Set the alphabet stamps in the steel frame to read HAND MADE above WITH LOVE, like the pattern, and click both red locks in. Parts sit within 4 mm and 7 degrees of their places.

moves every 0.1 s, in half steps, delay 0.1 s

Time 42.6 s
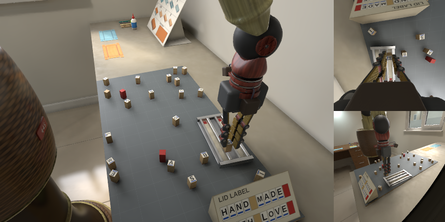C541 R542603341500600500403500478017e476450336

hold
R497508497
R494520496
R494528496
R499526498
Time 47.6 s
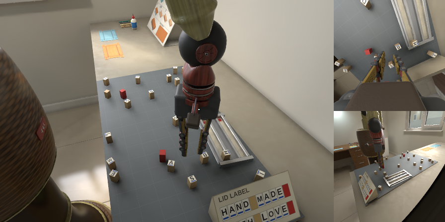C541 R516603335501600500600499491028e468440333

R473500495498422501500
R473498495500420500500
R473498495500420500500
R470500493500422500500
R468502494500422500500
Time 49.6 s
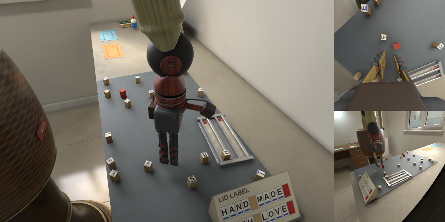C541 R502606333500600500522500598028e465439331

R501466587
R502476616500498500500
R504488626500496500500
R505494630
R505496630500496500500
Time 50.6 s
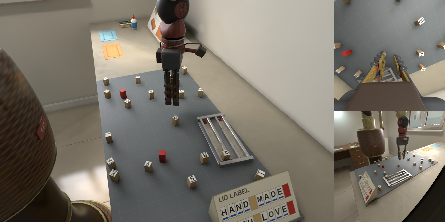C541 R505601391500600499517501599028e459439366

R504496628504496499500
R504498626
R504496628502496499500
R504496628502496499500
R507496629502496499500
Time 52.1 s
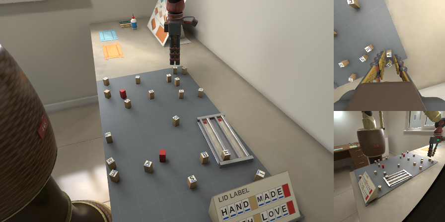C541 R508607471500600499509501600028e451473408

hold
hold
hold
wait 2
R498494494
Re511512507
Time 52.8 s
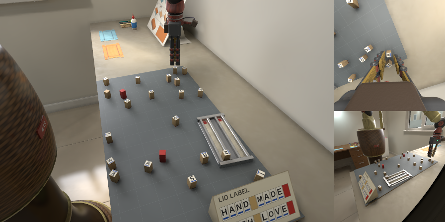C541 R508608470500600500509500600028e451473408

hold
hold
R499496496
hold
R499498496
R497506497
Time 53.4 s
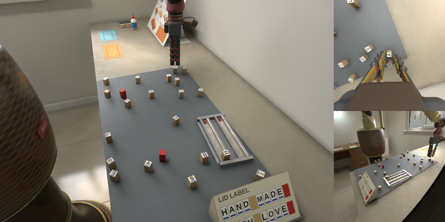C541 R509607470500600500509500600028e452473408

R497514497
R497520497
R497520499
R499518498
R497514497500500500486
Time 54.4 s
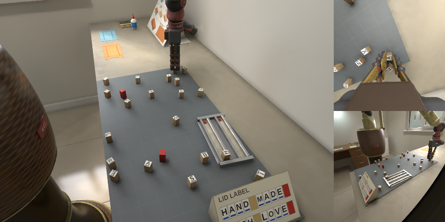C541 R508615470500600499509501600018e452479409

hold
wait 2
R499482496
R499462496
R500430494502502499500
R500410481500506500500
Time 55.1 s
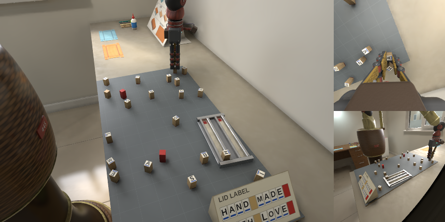C541 R508612470500600500509500600017e452476408

R511414445501514502500
R519436404501524502500
R529464376503530501500
R532478368502534499500
R533490365500536500500
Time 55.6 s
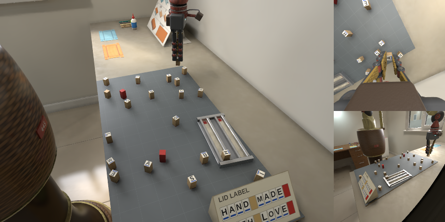C541 R512596454501600502524498597017e454456398

R532494366500538500500
R532496366500540500500
R532496366500540500500
R532496366501542497500
R531498364501542497500
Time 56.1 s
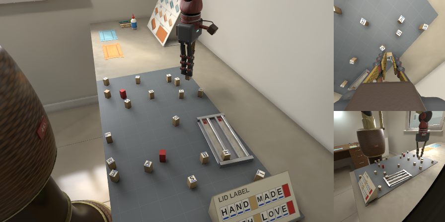C541 R521595421502600503554496584017e460446380

R532496366501542497500
R532496366499540498500
R532496366499540498500
R532496366499540498500
R533498365499538498500
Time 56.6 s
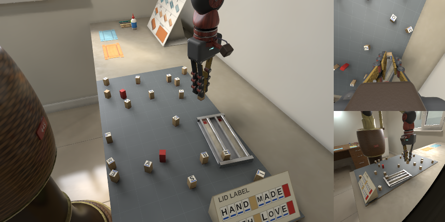C541 R529595387504600504580494559017e466442361

R532500366499536498500
R531504371499534498500
R530512379499532498500
R523524403499524498500
R516532431499518498500
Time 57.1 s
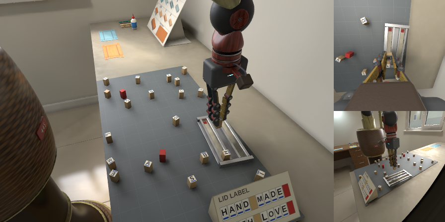C541 R537597355506600503595493531017e471442343

R508530463497510499500
R504520486497506499500
R497508499
R498500501
hold
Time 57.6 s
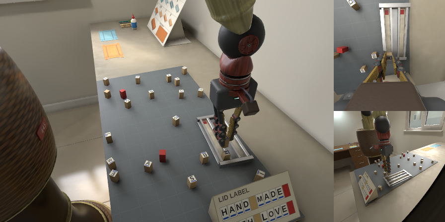C541 R540603345507600501597493522017e474447338

Re511504500
hold
hold
hold
hold
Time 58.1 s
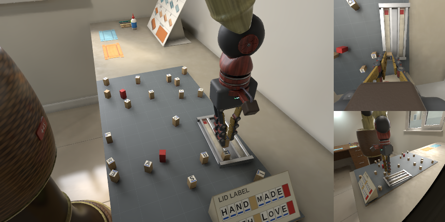C541 R540603345507600502597493522017e474447338

hold
R496498501
hold
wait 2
R497508499
R496518499
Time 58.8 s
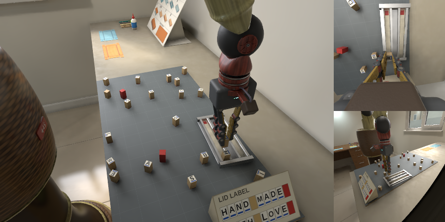C541 R540604345507600501597493522017e474447338

R495528498
R499526496501500497500
R499522496
R499516498
R499512498
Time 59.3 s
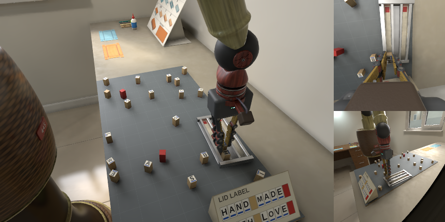C541 R539611345508600502597492522017e476452338

R499510498
R499508496499500504500
R501504496498500507500
R501502496498500507500
R499502498
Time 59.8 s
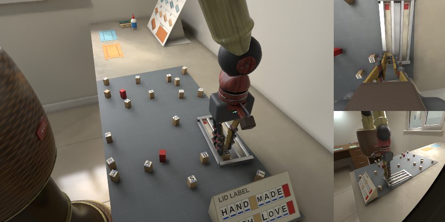C541 R540613345504600501597496522017e478456338

R497500499499500503500
R497498499
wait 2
R497498499500500500510
R497496499
hold
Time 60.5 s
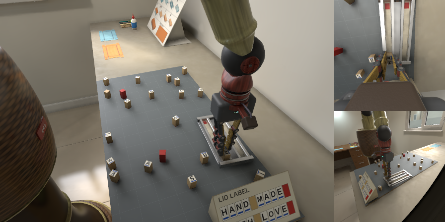C541 R540613344503600501597497522017e478457338

hold
hold
hold
hold
hold
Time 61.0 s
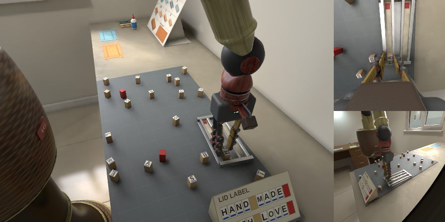C541 R540613344503600500597497522028e478457338

hold
R499482498
R497464503
R491444522
R481436549500498500500
R472446584500496500500
R464468608501494502500
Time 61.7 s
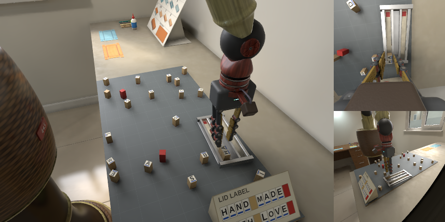C541 R539605349503600501597496523028e475449341

R458488623499494503500
R461494624501492502500
R461496624501492502500
R459498620501492502500
R459496620501492502500
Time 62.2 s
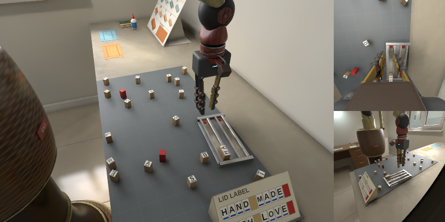C541 R530601379502600500596498528028e469445359

R458496621503492501500
R460496622503494501500
R460498622501494502500
R462498621501492502500
R460498622503492501500
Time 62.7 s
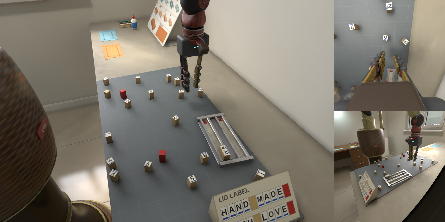C541 R520601410501600499594499534028e462448377

R461502618503494501500
R464506610503494501500
R469518587
R478526565503496501500
R487526534
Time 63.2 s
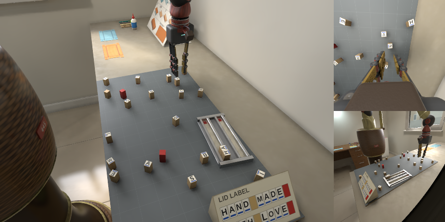C541 R511604441500600499592500539028e456457395

R494518513502498499500
R498506501
hold
hold
hold
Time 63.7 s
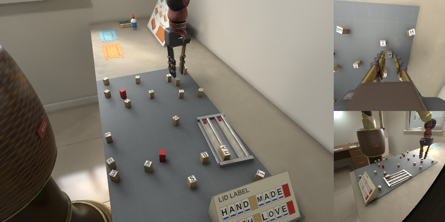C541 R510608444500600500591500541028e456460396

R499498496
hold
R501496496
hold
hold
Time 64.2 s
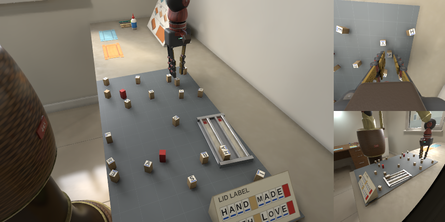C541 R510608444500600500591500541028e456460396

R497496497
hold
R497500497
R499506498
R499516496
R499522496
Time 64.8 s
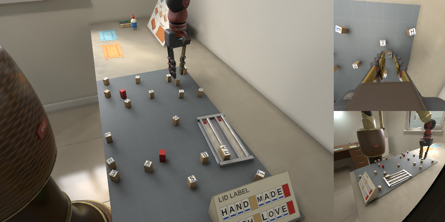C541 R510609444500600500591500541028e456461396

R497522497
R497516499
R497512499500500500486
R499508496
R499504498
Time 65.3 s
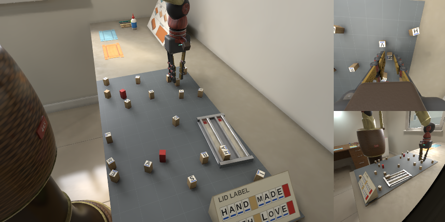C541 R510615444500600499591500541028e457466397

hold
hold
hold
hold
hold
R499480496
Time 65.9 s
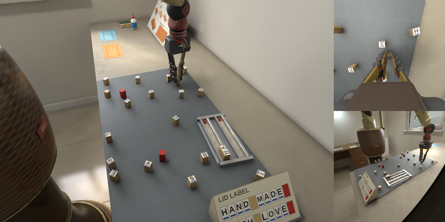C541 R510615444500600500591500541017e457466397

R499462496502502499500
R500430494502510499500
R502412482500522500500
R512416456500546500500
R521442427500566500500
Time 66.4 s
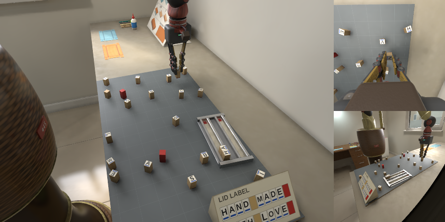C541 R510602442501600501595499531017e455456395

R528468410500578500500
R530480411499580498500
R527488414497580499500
R523492420497578499500
R524492422497578499500
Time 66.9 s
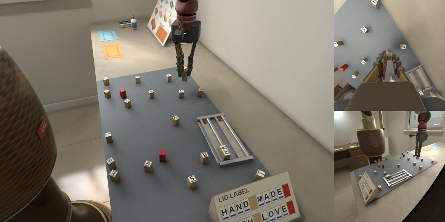C541 R517596421502600500593498464017e458446383

R522496423497580499500
R522498423499580498500
R522496424499578498500
R522496424497578499500
R523496426497580499500
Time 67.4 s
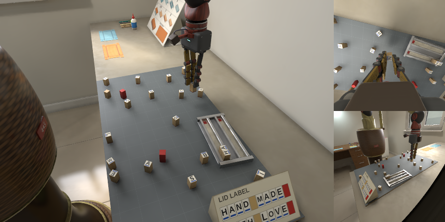C541 R523595402502600498550497413017e462444373

R521496427497580499500
R521496427498578501500
R522496424498578501500
R522496424498580501500
R522496423497580499500
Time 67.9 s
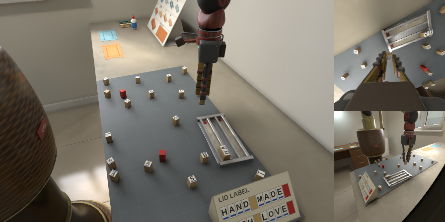C541 R530595382498600496475495403017e468444361

R524498422497578499500
R525500419498578501500
R526502417498578501500
R526506417498578501500
R524512417498574501500
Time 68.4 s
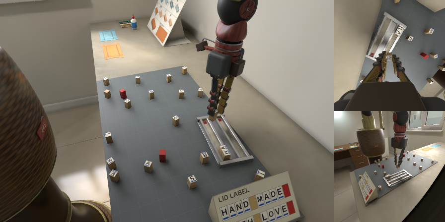C541 R536596364495600496424494436017e472446351

R520522429500562500500
R517528445500550500500
R508528468500534500500
R503520484497520499500
R499510496499508498500
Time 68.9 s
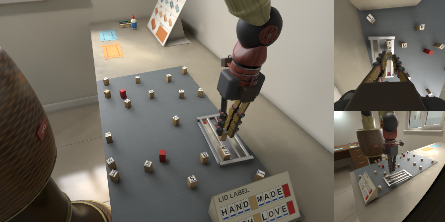C541 R540603350493600499403493476017e477452342

hold
R497496499500500500500
hold
R497496499
R498502501
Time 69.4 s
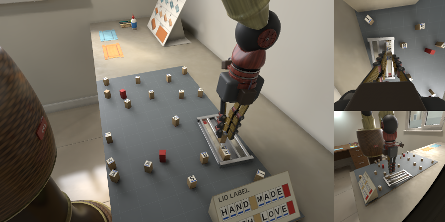C541 R540604350493600498403493478017e477453342

R497512499
R497522499
R499526496
R499526496
R499520496
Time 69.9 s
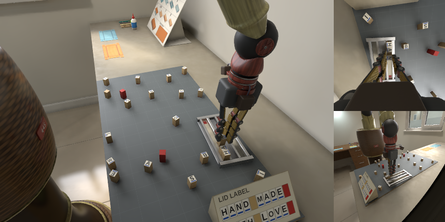C541 R540609350493600498403492478017e478457342

R499514498
R497512499
R497510497501500497500
R496504495502500493500
R496500495501500491500
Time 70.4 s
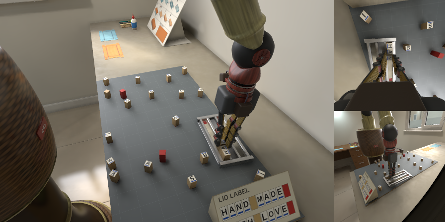C541 R540613349494600499403494478017e479461342

R497500497502500493500
hold
hold
hold
hold
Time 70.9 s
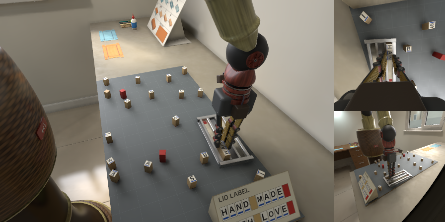C541 R540614349497600499403497478017e479459341

R497496499499500498510
R497494499
Re513506502
hold
hold
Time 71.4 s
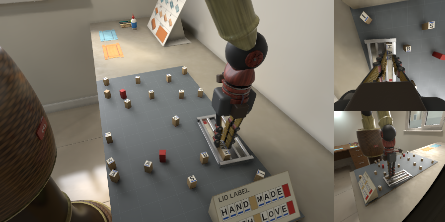C541 R540613349498600499403498478020e479459341

hold
hold
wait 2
R497482499
R494464500500498500500
R476442515502482499500
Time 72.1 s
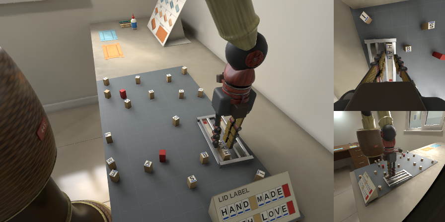C541 R540613349498600499403498478028e479458341

R450434532500462500500
R421446553500442500500
R400468565500428500500
R393488569501420502500
R399496567501420502500
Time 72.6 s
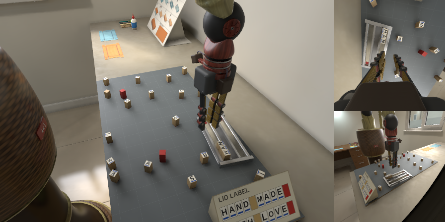C541 R526601359499600499417499444028e470443347

R406498565501420502500
R407498562501420502500
R409498560501420502500
R408498558503420501500
R406498558503422501500
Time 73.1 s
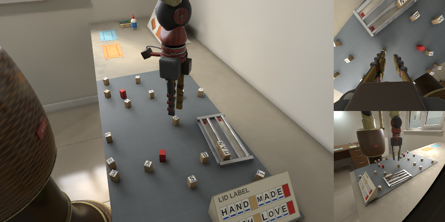C541 R502601376500600498473498404028e459436360

R407496560503422501500
R405496563501420502500
R404498563501420502500
R400502567503424501500
R402510564503428501500
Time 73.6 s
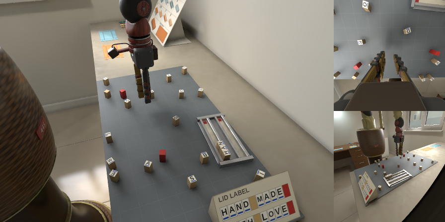C541 R479601392501600499541498409028e448432373

R417518554501440502500
R438526541501454502500
R463526521501472504500
R484522508503486501500
R496510501503494501500
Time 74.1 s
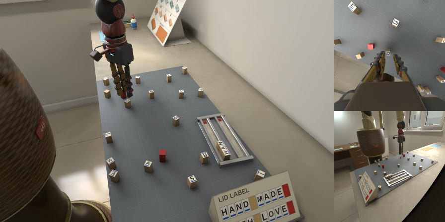C541 R460606404500600499578499438028e439435385

hold
hold
hold
hold
R500506500
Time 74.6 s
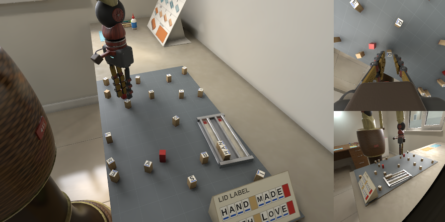C541 R460608405500600500580500440028e440437386

R500514500
R499520498
R499522498
R499520498
R499516498502500499486
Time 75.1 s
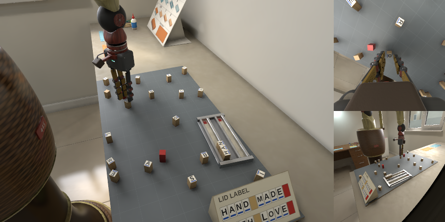C541 R460612405500600500580500440028e441440387

R497510497
R497506497
hold
hold
hold
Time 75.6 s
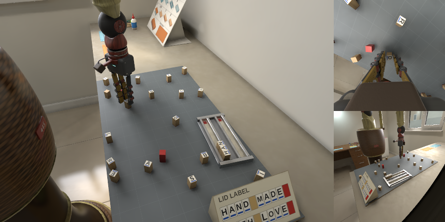C541 R460615405500600500580500440024e442443388

R499498498
hold
hold
hold
R499482498
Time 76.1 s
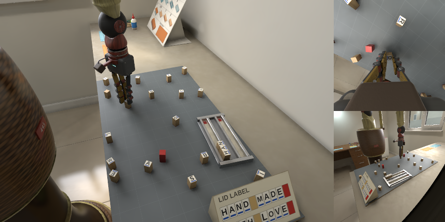C541 R460615405500600500580500440017e443443388

R499464498
R501434496499506498500
R507416489497514499500
R539418473497534499500
R570438452498554501500
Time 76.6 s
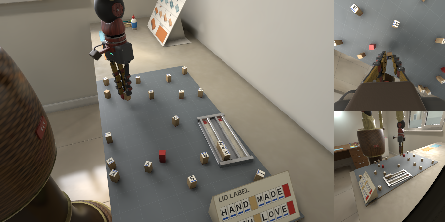C541 R463600403501600500573499432017e439431382

R595464437498570501500
R601480437497574499500
R596492437497576499500
R591494440497576497500
R585496441495576498500
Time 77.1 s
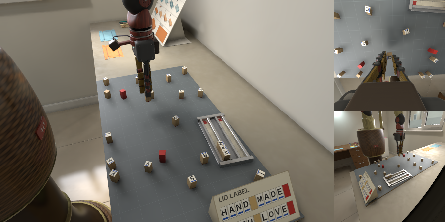C541 R484596390500600499525499403017e447429370

R583496441495576498500
R586496442496576499500
R586498442497578499500
R588498442497576499500
R586498442496576499500
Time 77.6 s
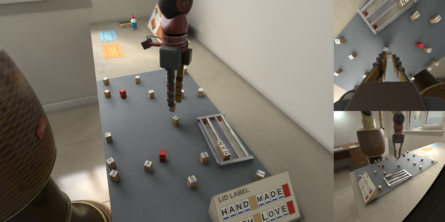C541 R506595376498600496460496408017e458434360

R590496441496576501500
R591500440498576501500
R593506438498572501500
R589514439498568501500
R573524449497556499500
